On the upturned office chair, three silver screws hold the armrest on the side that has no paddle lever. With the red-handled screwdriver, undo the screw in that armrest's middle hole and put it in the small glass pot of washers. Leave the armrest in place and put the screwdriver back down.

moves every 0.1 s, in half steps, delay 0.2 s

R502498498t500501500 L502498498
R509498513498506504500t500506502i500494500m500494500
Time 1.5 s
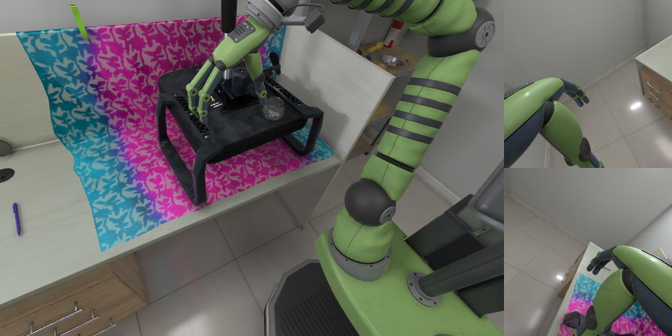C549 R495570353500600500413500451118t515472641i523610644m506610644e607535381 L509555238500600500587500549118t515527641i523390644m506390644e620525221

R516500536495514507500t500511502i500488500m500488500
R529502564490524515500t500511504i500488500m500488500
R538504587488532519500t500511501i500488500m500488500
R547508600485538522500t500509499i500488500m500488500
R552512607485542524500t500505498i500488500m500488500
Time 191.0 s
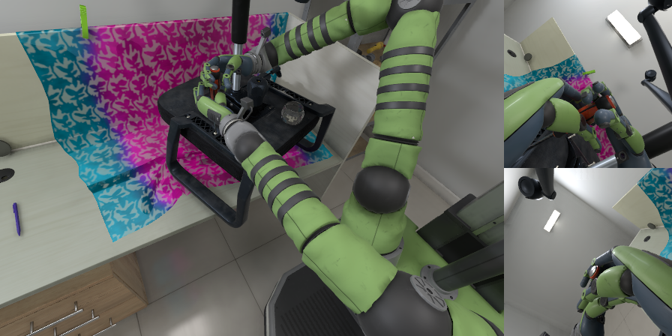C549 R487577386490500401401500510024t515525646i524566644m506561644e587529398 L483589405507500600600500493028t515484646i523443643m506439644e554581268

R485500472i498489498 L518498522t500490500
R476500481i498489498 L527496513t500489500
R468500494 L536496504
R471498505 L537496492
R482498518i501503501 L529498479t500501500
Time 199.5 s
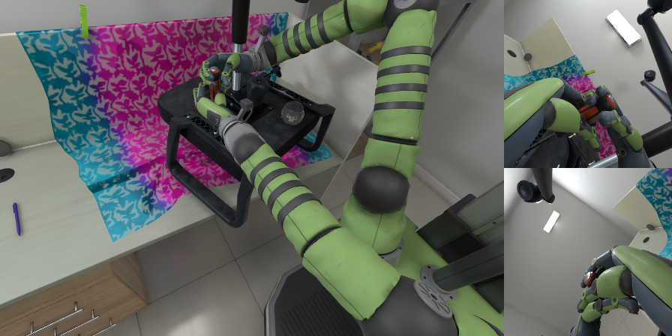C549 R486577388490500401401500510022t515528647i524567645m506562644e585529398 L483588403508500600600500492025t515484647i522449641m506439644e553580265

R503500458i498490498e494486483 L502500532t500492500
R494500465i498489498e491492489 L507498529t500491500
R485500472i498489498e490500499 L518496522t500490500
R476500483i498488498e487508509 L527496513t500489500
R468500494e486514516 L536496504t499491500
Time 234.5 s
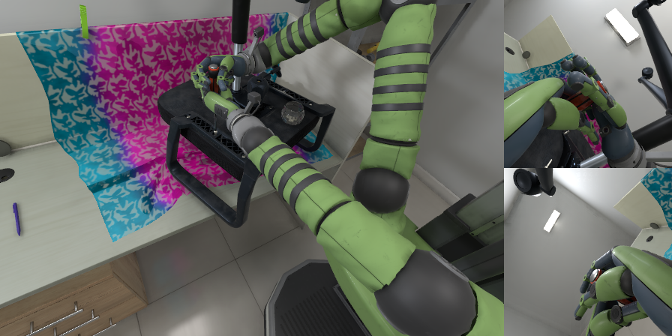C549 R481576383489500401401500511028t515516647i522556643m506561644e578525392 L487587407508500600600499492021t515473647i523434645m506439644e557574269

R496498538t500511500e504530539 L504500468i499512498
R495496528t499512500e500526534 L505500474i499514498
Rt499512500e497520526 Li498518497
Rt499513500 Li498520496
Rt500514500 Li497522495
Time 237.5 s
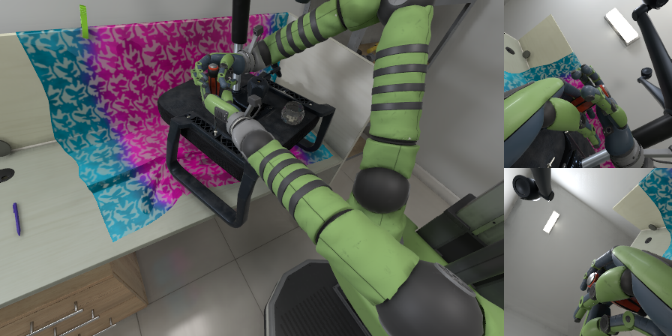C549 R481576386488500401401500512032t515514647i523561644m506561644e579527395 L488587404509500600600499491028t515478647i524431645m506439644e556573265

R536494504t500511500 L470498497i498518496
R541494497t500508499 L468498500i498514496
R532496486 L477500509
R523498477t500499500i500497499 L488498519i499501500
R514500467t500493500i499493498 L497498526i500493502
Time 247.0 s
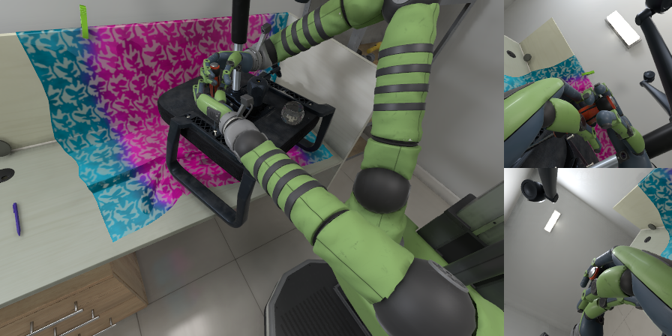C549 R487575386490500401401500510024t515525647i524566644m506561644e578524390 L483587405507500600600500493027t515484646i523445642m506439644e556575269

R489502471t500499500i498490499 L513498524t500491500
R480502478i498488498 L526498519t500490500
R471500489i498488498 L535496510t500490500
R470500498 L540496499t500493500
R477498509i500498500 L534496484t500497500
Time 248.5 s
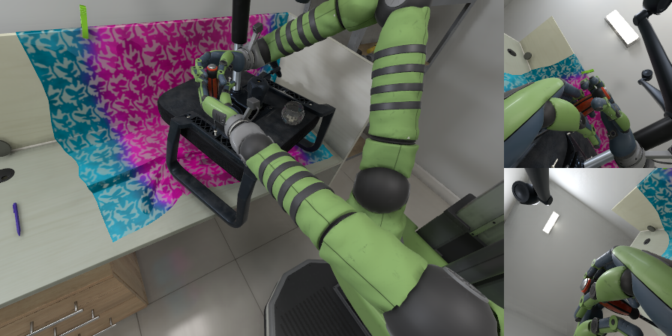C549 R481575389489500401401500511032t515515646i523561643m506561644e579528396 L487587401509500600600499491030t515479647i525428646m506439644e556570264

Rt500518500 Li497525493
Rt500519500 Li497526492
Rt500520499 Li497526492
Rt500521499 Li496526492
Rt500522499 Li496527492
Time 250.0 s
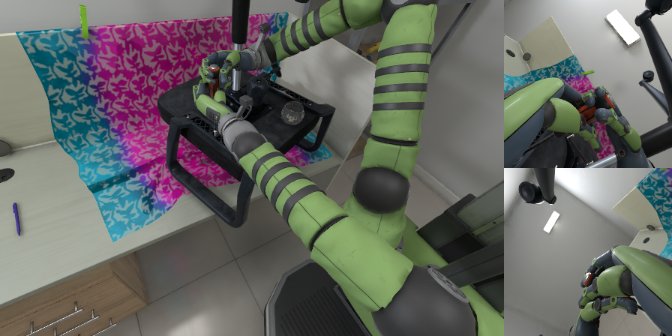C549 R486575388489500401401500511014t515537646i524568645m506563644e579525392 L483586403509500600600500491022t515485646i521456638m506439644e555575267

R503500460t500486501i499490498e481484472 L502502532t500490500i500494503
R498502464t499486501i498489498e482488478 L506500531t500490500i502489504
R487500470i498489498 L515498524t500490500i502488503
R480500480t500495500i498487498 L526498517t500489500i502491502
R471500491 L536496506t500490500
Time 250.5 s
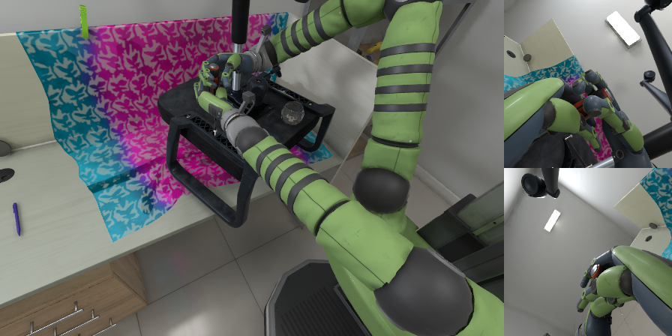C549 R486575383490500400400500510024t515524647i524565644m506561643e577523389 L483587408505500600600500495025t515483647i522446642m506439644e559574273

R470498500 L539498496
R478498514i500501501 L532498482t499498500i500499500
R489498525i501506501 L525498475t500504500
R495498530t500505500i501507501 L520498470t500506500i499505499
R496498534t499507500 L514500469i499507499
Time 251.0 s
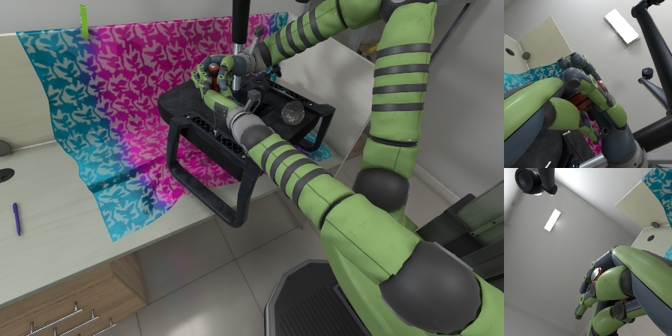C549 R481575383489500401401500511027t515516647i522555643m506561643e577524392 L487586408508500600600500492021t515473647i524434644m506439644e558572270

R496496536t499509500 L506500466t500503500i499510499e506468481
R500496536t499510500 L498500468i499513499e506474485
R515498524t499511500 L486500480i499515498e502492498
R529496513t499512500 L475498489i498519497e497512506
R540494505t500512500 L468498496i498519496
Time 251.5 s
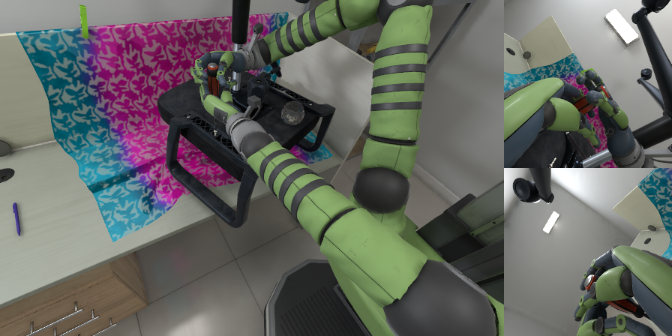C549 R481575388489500401401500511030t515516646i523561643m506561643e579527396 L487586402509500600600499491029t515479647i524429646m506439644e556570265

R539494494e502488482 L470498502i498514496
R530496483e497486477 L480498512i499506497
R521498474t500498500i499497500e491484475 L490498519i499501499
R514500465t500494500i498494499e489484475 L497500526t500495500i501493502
R508500463i498492499e487484474 L500500530t500493500i501491503
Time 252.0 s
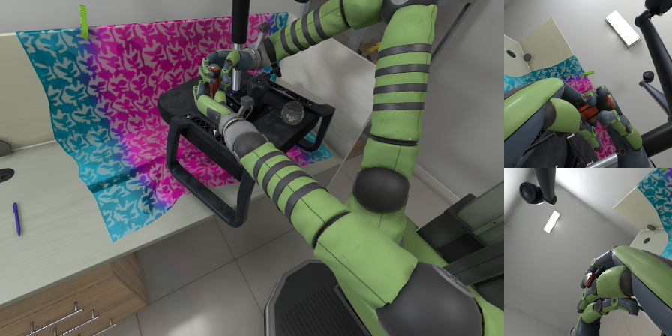C549 R486575388489500401401500511021t515528646i524566645m506561643e579525392 L483586403508500600600500492024t515484647i522450641m506439644e556574268

R503502460t500496500i498491498e485484474 L502500532t500492500i501492502
R496502463i498490498e486488480 L506498531t500491500
R487502470i498489498e491498495 L517498524t501490500
R478502479i498488498m500501500e495506507 L528496517t501489500
R471500491i499489498e498514520 L538496506t500490500
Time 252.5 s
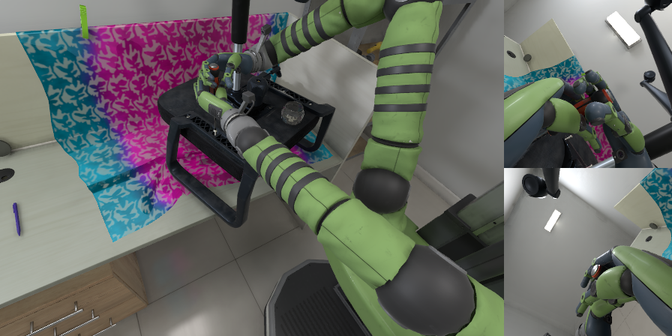C549 R486575384490500401401500510027t514521647i524566644m506561643e577523389 L483587407505500600600500495030t515485646i523440644m506439644e558574273

R470498500e501518528 L539496494t500494500
R480498514i500501500e504520531 L530498481
R489498523i501506501 L523500475t500504500
R495498530t501505500 L519500472t500506500
R496496534t500507500i501504501 L514500469i500507499
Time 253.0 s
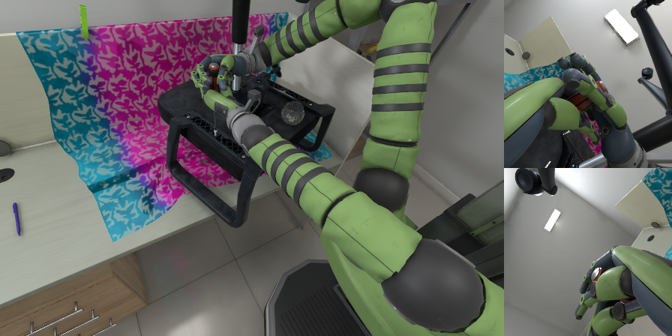C549 R481575383489500401401500511027t515516646i522555642m506561643e577524391 L487586408508500600600500492021t515473647i523434644m506439644e558571270

R496496538t500508500 L508498467i499510499
R500496536t500510500 L498498468i499513498
R515496524t500511500 L486498478i498516498
R529496513t500512500 L477498489i498519497
R540494505t500512500 L468498496i498519496
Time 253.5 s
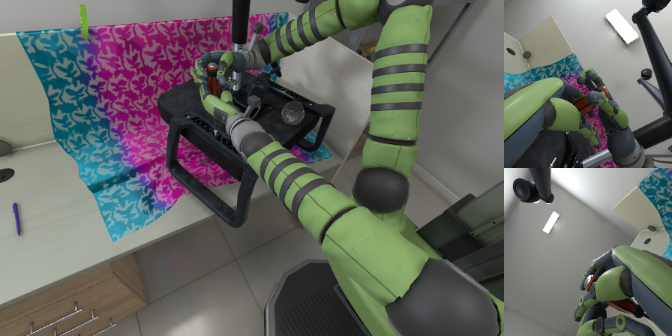C549 R481575388488500401401500512031t515515646i523560644m506561643e578527395 L487586403509500600600499491029t515478647i524429646m506439644e557570265

R539496494 L470498502i498513496
R530496483t500506500e496486479 L479498512
R521498472t500498500e491484475 L490498519i500500499
R514500465t500494500i498493499m500499500e485482472 L497500526t500495500i501493502
R508500463t500494500i498491498e485484472 L500500530t500493500i501491503
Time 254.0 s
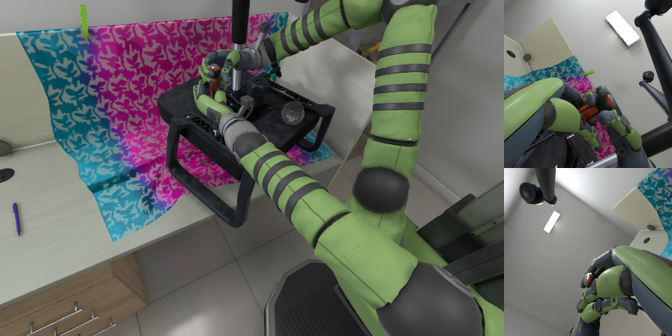C549 R486575389489500401401500511022t515528647i524567645m506562643e580525393 L483586402508500600600500492024t515483647i522449641m506439644e556574266

R503502460t500496500i498490498e485484474 L502500532t500492500i501493502
R496502463i498489498e486490480 L506498531t500491500i500496501
R487502470i498489498e491498495 L517498524t500490500i500498500
R478502479i498488498e495506507 L528498517t500489500
R471500491i498489498 L537498508t500490500
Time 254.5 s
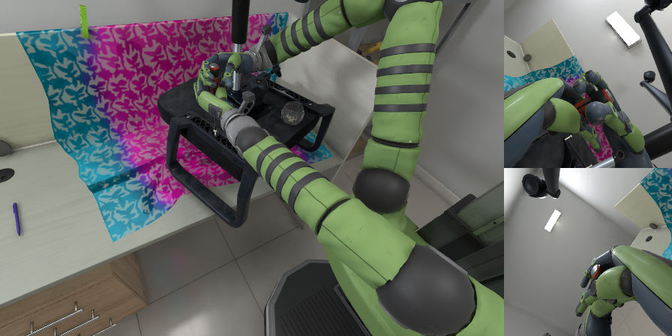C549 R486574383490500400400500510027t515521647i524566644m506561643e577522388 L483586408505500600600500495029t515484646i523440644m506439644e559573274

R470498500i499494499 L539498496
R478498514i500501501 L532498482
R489498523i501506502 L523498473t500504500
R495498530i501506501 L520498470t500506500i500506499
R496496532t499506500i501504500 L514498469i500508499
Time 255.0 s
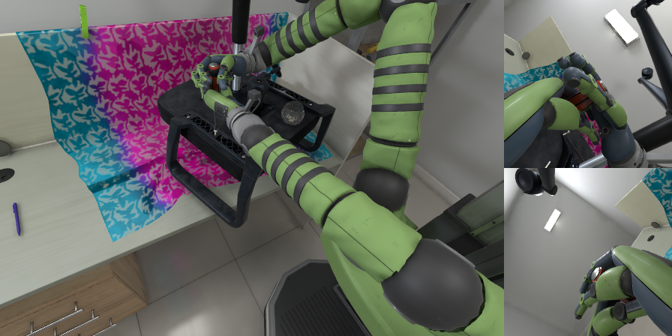C549 R482575382490500401401500510026t515517647i522554642m506561643e577524390 L487586408507500600600500493021t515473647i523434644m506439644e559572272

R496496536t499508500 L508500469i499511499
R496498534t499510500 L505500472i499513499
R497498524t499511500 L508500481i498517497
Rt499512500 Li498520496
R497496510t499513500 L511498493i497522495
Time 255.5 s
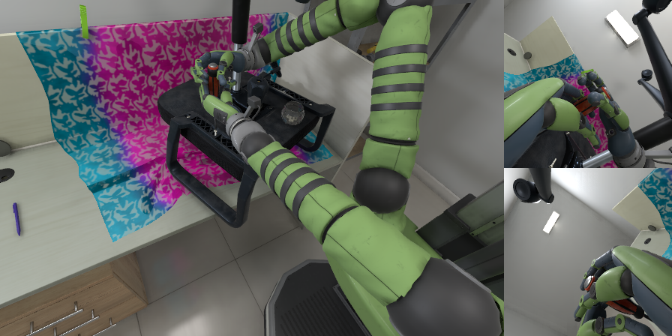C549 R481575388489500401401500511031t515515646i523560643m506561643e578527395 L487586402509500600600499491030t515479647i525428646m506439644e557569265

Rt500515500 Li497523494
Rt500516500 Li497524494
Rt500517499 Li497524493
Rt500518499 Li496525493
Rt500519499 Li496525493
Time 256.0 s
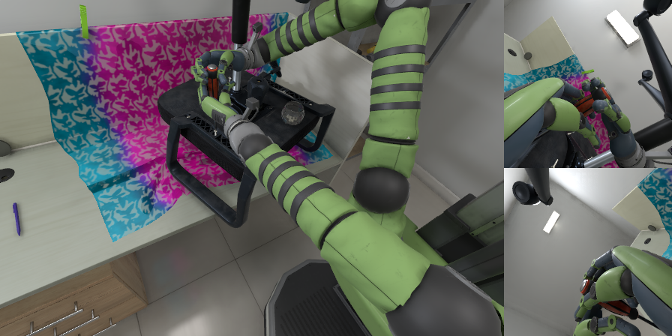C549 R481575389489500401401500511031t514515646i523560643m506561643e579528397 L487586401509500600600499491028t515479647i525432645m506439644e556570264

Rt500519499 Li496525492
Rt501519499 Li497525492
R505496505t501520499 L510500503i497526492
R520494502e500498498 L496500504i497526492
R532494502t501520499e501490488 L483498506i496525492
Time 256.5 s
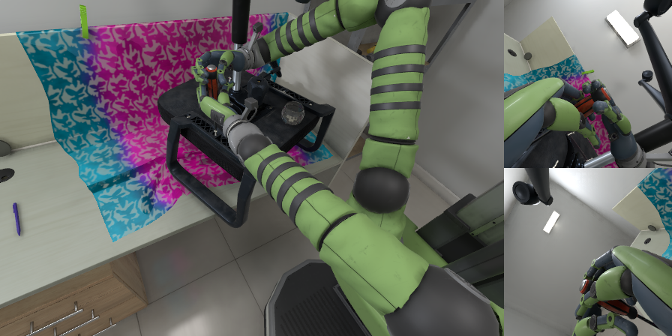C549 R481575389489500401401500511028t515518646i523560643m506561643e579528396 L486586401509500600600499491026t515479647i524435644m506439644e556570264

R538494500i500500501 L475498505
R533494492 L481498510i498514495
R524496481t501508499 L488500517i499507497
R516496470t501502500i498492498m500499500 L495500524t500494500i500502499
R510498463t501497501i498490498 L501500528t500491500i500497501
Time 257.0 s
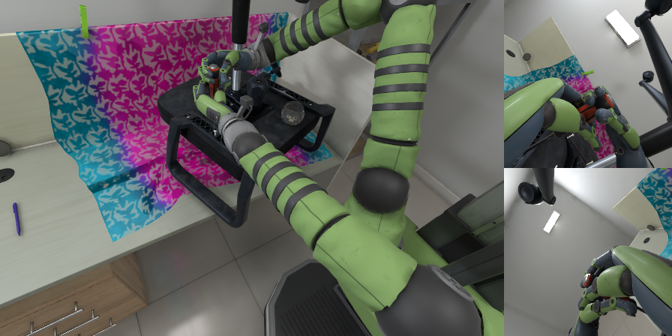C549 R486575389489500401401500511016t515535646i524567646m506563644e579525392 L483586402509500600600500491023t515485646i521455639m506439644e556574267

R506500462t500489501i498489497 L500500530t500490500i501493503
R502502462t499487501i498489498 L500500530t500489500i501488504
R493502471t499490500i499491498 L507500523t500489500i502488504
R485502474i499490498 L520500518t499488500i501491503
R476502479e493506507 L534498518t499487500i501495501
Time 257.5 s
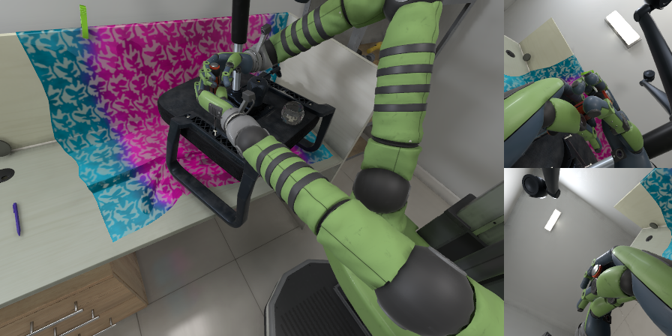C549 R486574384490500400400500510021t515527647i523564644m506561644e578523389 L483586407506500600600500494025t515484647i522449641m506439644e558574272

R469500490t500499500i498490498e494510515 L541498511
R473498507e499516524 L537500492
R484496518i500503501e505520529 L527500475t500501500
R493496525i501507502e508524533 L522500470t500506500
R497498530e510526537 L518500470t500507500i499506499e503472478
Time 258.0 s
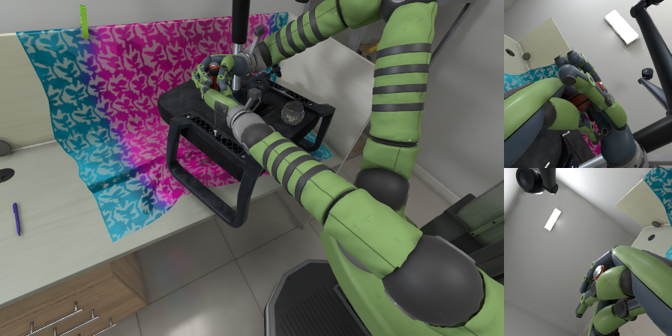C549 R481575382490500401401500510024t514518647i522553642m506561644e577524391 L487586408507500600600500493019t514472647i524435644m506439644e559571271

R496498534t501506500i501504501e509530541 L510500469i499510499
R496498536t501507500e509532543 L508500469i499512499
R505496529t501509500e508524531 L495500475i498516498
R520496518e508510515 L482498484i497519497
R533494508t500512500e508498501 L473498493i497521496
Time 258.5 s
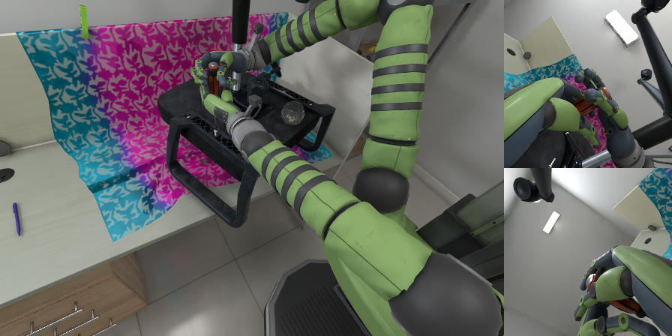C549 R481575388488500401401500511032t515515646i523561644m506561644e578527395 L487586403509500600600499491030t514479647i525427646m506439644e557569266

R540494501t500511500e507490489 L468498498i498517495
R537496490t500508500e502488482 L473500507i499511496
R527496479t500504500e497486477 L484500514i500503498
R518498470t500496500i499495499e491484477 L493498523t500497500i500499500
R512500465t500494500i498491498e489484475 L499500528t500494500i501492502
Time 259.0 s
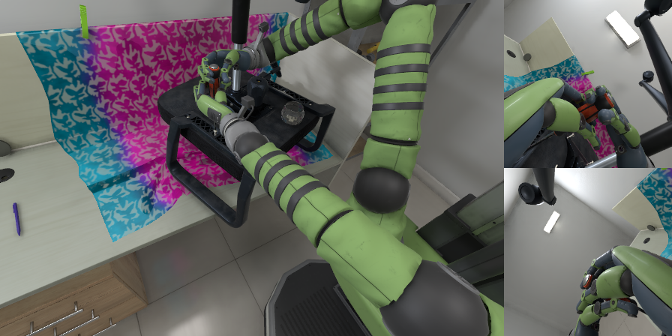C549 R486575389489500401401500511022t515527647i524567645m506562644e579525392 L483586402508500600600500492023t515483647i522450641m506439644e556573267

R506502462i498490498e485484474 L500500530t500492500i501490503
R502502462i498490498 L502500530t500491500
R494502469i498491498 L507500523t500490500
R483502474t500499500i498490498 L520498518t500489500
R474502483i498489498 L532498516t500488500i500499500
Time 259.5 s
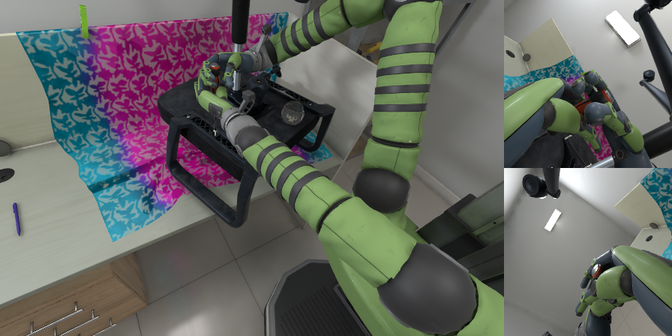C549 R486574384490500401401500510026t515522647i524565644m506561644e577522388 L483586407506500600600500494030t515485646i523441643m506439644e558573273

R468500494 L540496503
R473498507 L537496490
R484496518i501504501 L529498477t500503500
R491496527i501506502 L522498470t500506500
R494496534t499509500i501506502 L516498468i500507500
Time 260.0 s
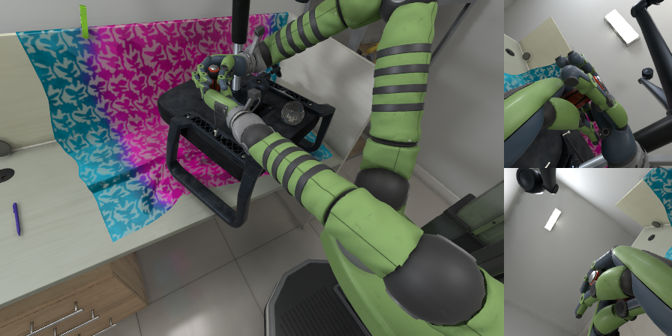C549 R482575382490500400400500510028t515515646i522554642m506561644e577524391 L487586409508500600600500492021t515473646i523434644m506439644e559571272

R496498536t499510500 L512500467i499509499
R496498538t499511500 L506500468i499511499
R507498529t499512500e506522531 L497500477t500501500i499513498
R520498516t499513500e505508511 L483498488i498517497
R533496508t500514500e504496496 L474498495i498519496
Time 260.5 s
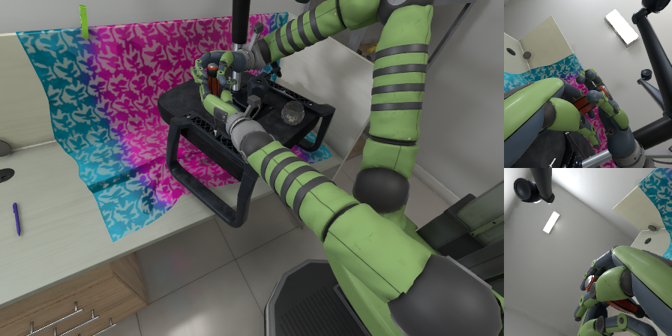C549 R481575387489500401401500511031t515515646i523561644m506561644e578527395 L487586403509500600600499491029t515478647i524429645m506439644e557569266

R540494501t500512500e506490487 L466496498i498517496
R535494490e502488482 L473498507i498510497
R527496479i500498499e497486477 L484498516
R518498470t501496500e491484475 L493498523i500498500
R512500463t501493500i499492498 L499500528t500494500i501492502
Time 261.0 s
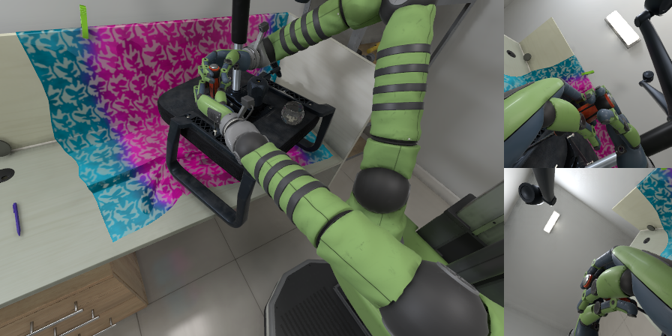C549 R485575389489500401401501511020t514528647i523566645m506561644e579525393 L483586402509500600600500491023t515482647i522449642m506439644e556572266

R506500462t500493500i499490498 L501500528t500492500i501491502
R500502462i499490498 L502500530t500490500
R494502469t500498500i498491498 L509498523t500489500i501497501
R485502474i498490498 L520498518t500489500
R476500481i498489498 L534498516t500488500
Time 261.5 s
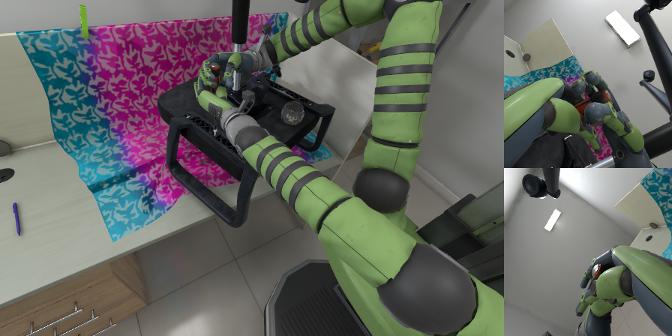C549 R486574384490500401401500510026t515522647i524565644m506561644e577522388 L483586407506500600600500494030t515485646i523440643m506439644e558573273

R469500492 L539498507t500489500
R473498507 L537498490
R484496518i500504501 L529498477t500501500
R491496525i501506502 L521498472t500506500
R495498530t500505500 L515498472t500507500i499506499
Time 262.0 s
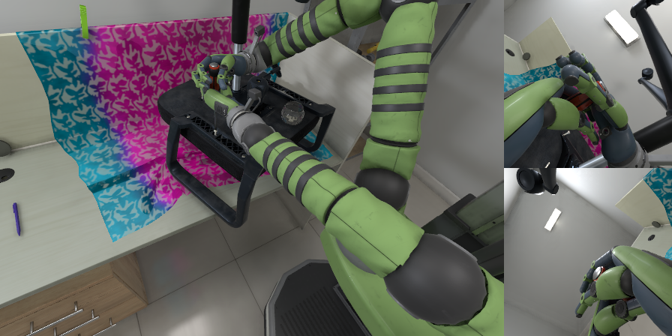C549 R482575382490500400400500510024t515519647i522554642m506561644e577524390 L487586409506500600600500494019t515472647i524437644m506439644e560570273

R496498534t500507500i501503501 L510500469i498509499
R496498536t500508500e505532543 L508500469i498512498
R497498530t500509500i500501500 L507500475i498515497
Rt500511500 Li498519496
Rt500512500 Li498521496
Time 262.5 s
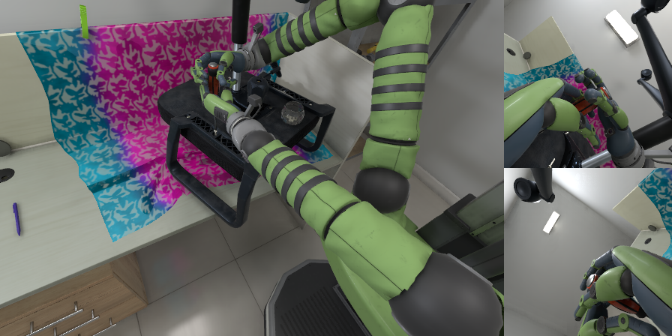C549 R481575387489500401401500511031t515515646i523561644m506561644e578527395 L487586403509500600600499491030t515479647i524428646m506439644e557569266

Rt500513500 Li498522495
Rt500515500 Li497524495
Rt500516500 Li497524494
Rt500517500 Li496525493
R507496507t500518499 L504500500i496525493
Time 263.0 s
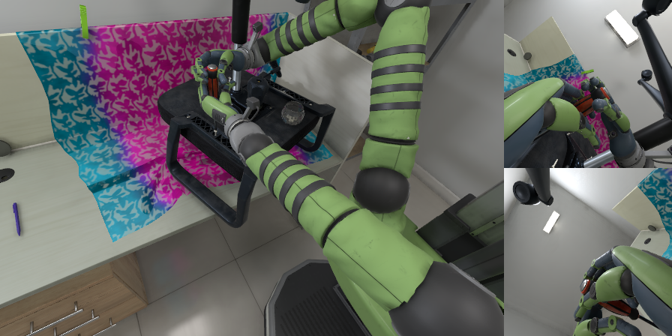C549 R481575389489500401401500511032t515515646i523561644m506561644e578528396 L487586401509500600600499491029t515479647i524431645m506439644e557569264

R520496504t500520499 L492500501i496526493
R532496504t500520499 L480502502i497525492
R538496500t500517499 L473502503i498521493
R533496492t500512499 L479502510
R524496481t500507499i499496499 L486502516i499508497
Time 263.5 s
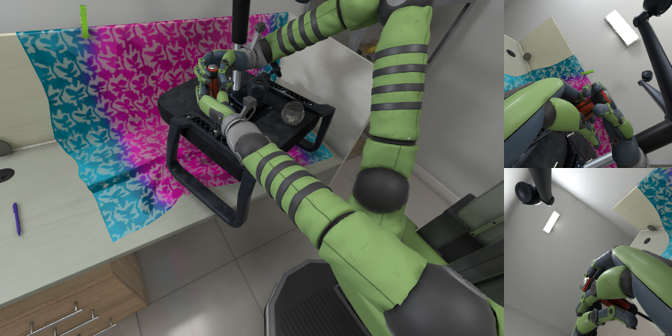C549 R483575389489500401401500511023t515524646i523562644m506561644e579527395 L485586401509500600600500491022t515479647i522445642m506439644e556571265

R516498470t501500500e489484477 L495502524t500495500i499502499
R510500463t500496500i498491498e485482472 L499502528t500492500i500497501
R507500461t500489501i498490498e483482472 L502502532t500490500i500494502
R500502462t500488501i498490498e483486474 L500502530t500489500i501489504
R493502471i499491499 L507502523t499489500i502488504
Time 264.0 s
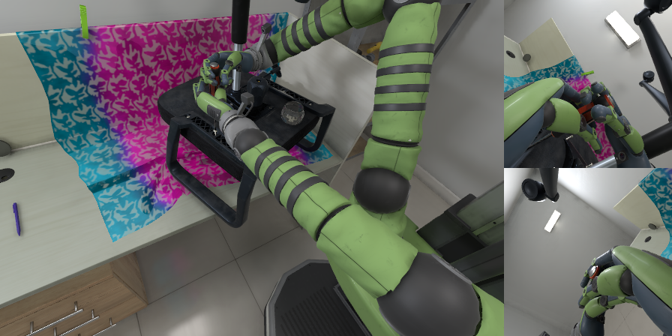C549 R487575385490500400400500510016t515532646i524565644m506561644e577523389 L483586406507500600600500493023t515485646i521453639m506439644e558574271

R485502474i499490499 L520500518t499488500
R476502481t500498500i499489498 L532500516t499487500i501496501
R468500494i498491498 L539500507t499488499i500498500e506482497
R473498507 L537500490
R484496518i500503501 L529498477t500499500
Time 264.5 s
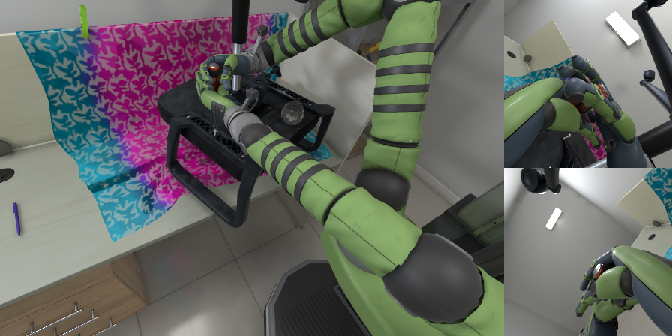C549 R484575381491500400400500509023t515521647i523557643m506561644e576523389 L485586409505500600600500495022t515477647i523440644m506439644e560572275

R493496525i501506502 L521498472t500507500
R495498530t500505500i501506501 L515498472t500509500i500506499
R496498534t500507500 L510498469i499509499
R496498536t500509500 L506498468t500504500i499511499
R507498527t500510500 L497498475i499514498
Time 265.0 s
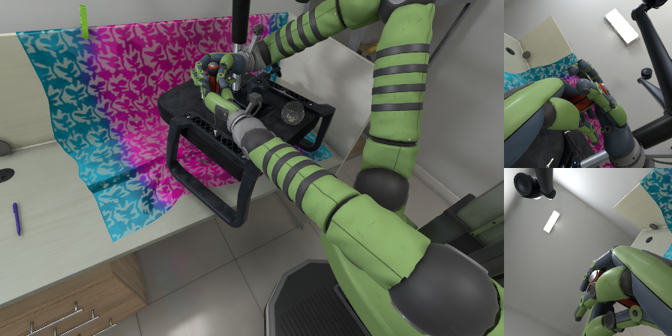C549 R481575385489500401401500511030t515515647i523559644m506561644e577525392 L488586405508500600600499492024t515475646i524431644m506439644e559569270

R520496518t500511500e505510513 L484498484i498518497
R533494508t500512500e504498496 L473498493i498520496
R540494501t500511500e504490486 L466496498i498517496
R535494490t501508499e500486482 L473498507
R527496479t501504500e496484479 L484498516i499503499
